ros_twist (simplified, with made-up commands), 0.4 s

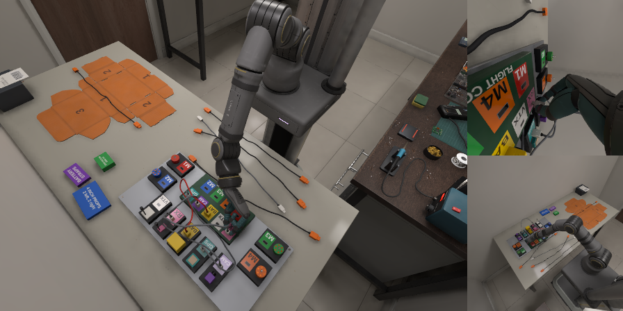R 573 227 43, 69 11 -71, -5 99 11, 1, tips 13 31 104, 13 50 106, 6 38 53. Base. Camera 747 357 696, -45 -36 -82, -67 74 5

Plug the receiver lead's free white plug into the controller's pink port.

twist: {linear: {x: 0.000, y: 0.000, z: -0.002}, angular: {x: 0.02, y: 0.00, z: 0.00}}
gripper: {position: 0.000}
thumb: {thumb_x: 0.000, thumb_y: 0.000, thumb_z: 0.000}
index: {index_x: 0.000, index_y: 0.000, index_z: 0.000}
middle: {middle_x: 0.000, middle_y: 0.000, middle_z: 0.000}
cmd_vel: {linear: {x: 0.000, y: 0.000}, angular: {z: 0.000}}
